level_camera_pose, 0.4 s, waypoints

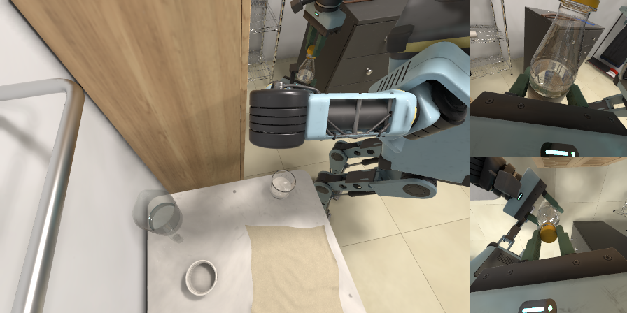R 233 420 619, 0 100 0, -39 0 92, 30. L 243 546 630, 51 25 82, 85 -1 -53, 59. Camera 750, -2 87 49, 100 2 0
R558605405500600500461500592030 L561637407551525582585499447059

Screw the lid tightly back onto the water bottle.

R559605404500600501461500592022 L561636407551525582585500447056
